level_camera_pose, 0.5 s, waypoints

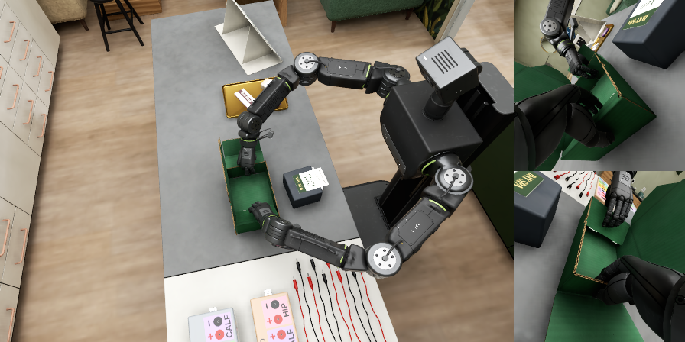R -69 1117 656, 4 100 5, -21 6 -98, 0, tips 9 36 104, 19 42 104, 5 49 105, -9 37 47, -18 34 42. L -33 1099 448, -24 97 8, 26 14 -96, 44, tips 12 -12 104, 18 -69 105, 3 -68 105, -10 -66 102, -23 -67 92. Base. Camera 1156, -4 86 50, 100 4 0
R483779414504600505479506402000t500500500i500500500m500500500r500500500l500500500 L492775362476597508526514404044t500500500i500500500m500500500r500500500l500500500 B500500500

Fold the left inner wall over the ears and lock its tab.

R483780414504600506478507403000t509536477i496485492m499481489l500500501 L491780360467594501527510404020t500492499i500506500m500506500r500505500l500505500
